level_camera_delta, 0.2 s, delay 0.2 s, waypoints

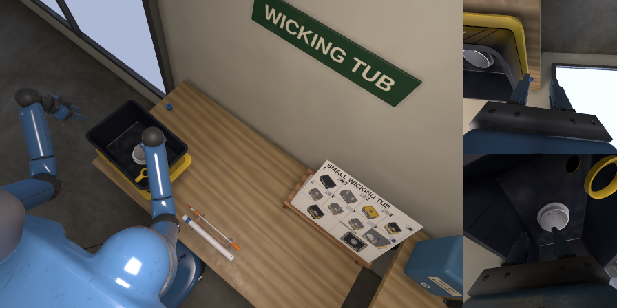R -269 1083 500, -21 94 28, -75 3 -66, 46. L -586 1041 622, 32 91 28, -66 0 75, 40. Base. Camera 2045, 6 91 40, 100 -6 0

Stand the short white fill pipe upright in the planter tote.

R553454426505500483500 L500499500 B500499500
